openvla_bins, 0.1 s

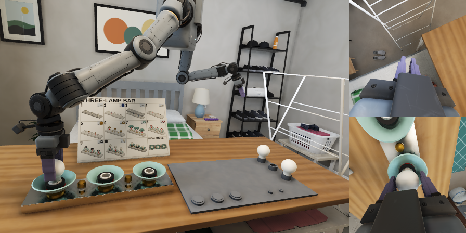R -372 165 608, -8 97 25, 23 26 -94, 64. L 492 -155 1422, 42 87 24, -29 38 -88, 14. Base. Camera 446, 8 -96 -26

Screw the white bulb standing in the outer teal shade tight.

128 128 129 129 113 124 192 128 128 128 128 128 128 38 128 128 128
